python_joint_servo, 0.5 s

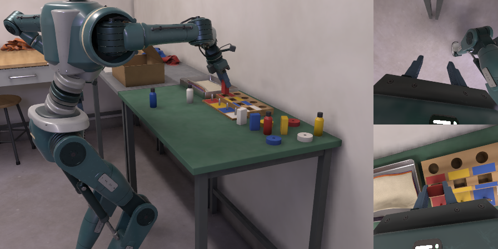R joints 90 6 -107 60 -105 65 72, 639 -36 860, 42 -6 -91, -17 -98 -1, 34. L joints 87 116 -147 132 41 -44 17, 128 396 702, 8 -3 -100, -31 -95 1, 60. Torso joints 352. Base. Camera -447 -1420 1305, 51 79 -34, 84 -54 -1
right.servo_j([1.574, 0.106, -1.874, 1.049, -1.840, 1.128, 1.248])
right.gripper.move(0.034)
left.servo_j([1.524, 2.028, -2.564, 2.304, 0.712, -0.773, 0.296])
left.gripper.move(0.060)
torso.move(0.352)
base.move(0.000, 0.000, 0.000)

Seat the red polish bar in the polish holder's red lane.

right.servo_j([1.565, 0.100, -1.877, 1.038, -1.845, 1.124, 1.256])
right.gripper.move(0.029)
